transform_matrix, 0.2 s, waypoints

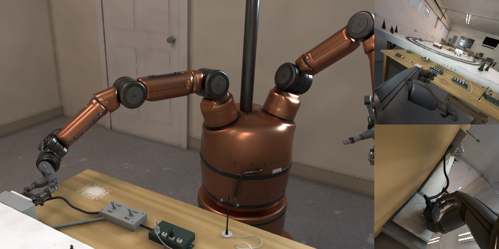R 403 -778 829, 71 -65 -25, 69 72 9, 32, tips 4 19 104, 19 64 104, 3 62 106, -15 122 82. L 523 114 936, 5 -94 -35, -100 -4 -3, 81, tips 13 10 103, 18 -89 104, 3 -89 105, -11 -90 102. Camera 1307 -566 1358, -91 22 -36, 23 97 0
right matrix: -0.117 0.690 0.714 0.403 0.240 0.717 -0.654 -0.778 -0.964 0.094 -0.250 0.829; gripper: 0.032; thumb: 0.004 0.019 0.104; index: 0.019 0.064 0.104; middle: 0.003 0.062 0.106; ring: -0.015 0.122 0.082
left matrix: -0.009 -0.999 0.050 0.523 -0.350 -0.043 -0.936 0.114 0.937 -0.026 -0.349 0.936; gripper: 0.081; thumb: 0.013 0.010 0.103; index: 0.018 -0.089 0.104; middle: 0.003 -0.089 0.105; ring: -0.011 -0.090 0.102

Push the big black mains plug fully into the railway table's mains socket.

right matrix: -0.126 0.691 0.712 0.403 0.250 0.716 -0.652 -0.778 -0.960 0.096 -0.263 0.825; gripper: 0.018; thumb: 0.005 0.032 0.102; middle: 0.004 0.049 0.102
left matrix: -0.009 -0.999 0.049 0.524 -0.350 -0.043 -0.936 0.114 0.937 -0.026 -0.350 0.936
